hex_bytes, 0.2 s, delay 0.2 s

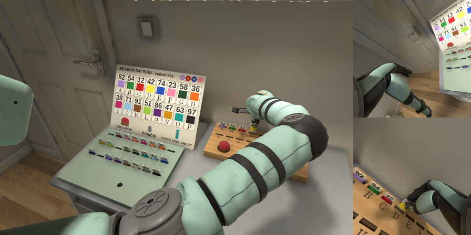R 284 560 692, 0 100 8, 49 -7 87, 0, tips 12 35 104, 20 43 105, 4 45 104. L -454 295 442, -1 100 0, 36 0 -93, 81, tips 13 10 103, 18 -89 104, 3 -90 105. Base. Camera 639, -3 59 81, 100 5 0

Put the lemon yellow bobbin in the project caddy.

7FE7FB84A800800800FF5800800800800800800800800800800800800800800800000800800800800800800800800800800800800
